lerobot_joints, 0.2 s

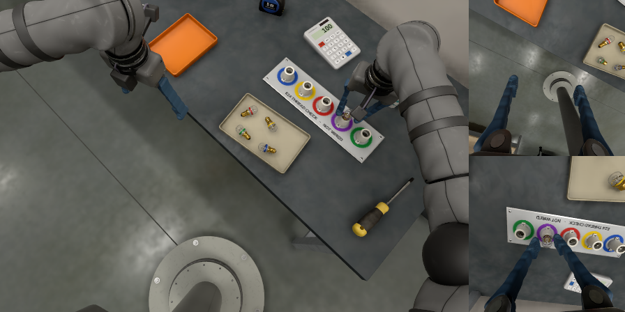R joints 76 11 -76 46 107 -107 -113, 688 -118 864, 0 0 -100, -2 100 0, 31. L joints 69 58 -66 114 126 -124 97, 469 292 953, 0 0 -100, 0 -100 0, 124. Camera 283 3 1531, 25 12 -96, 45 -89 0
{"right_j1.pos": 75.9, "right_j2.pos": 10.6, "right_j3.pos": -76.5, "right_j4.pos": 46.0, "right_j5.pos": 106.5, "right_j6.pos": -107.0, "right_j7.pos": -112.9, "right_grip.pos": 25, "left_j1.pos": 69.1, "left_j2.pos": 58.1, "left_j3.pos": -66.2, "left_j4.pos": 114.4, "left_j5.pos": 125.6, "left_j6.pos": -124.0, "left_j7.pos": 96.7, "left_grip.pos": 100}

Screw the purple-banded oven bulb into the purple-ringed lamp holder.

{"right_j1.pos": 75.1, "right_j2.pos": 10.4, "right_j3.pos": -74.6, "right_j4.pos": 46.1, "right_j5.pos": 105.1, "right_j6.pos": -107.9, "right_j7.pos": -137.2, "right_grip.pos": 14, "left_j1.pos": 69.1, "left_j2.pos": 58.1, "left_j3.pos": -66.2, "left_j4.pos": 114.4, "left_j5.pos": 125.7, "left_j6.pos": -124.0, "left_j7.pos": 96.7, "left_grip.pos": 100}
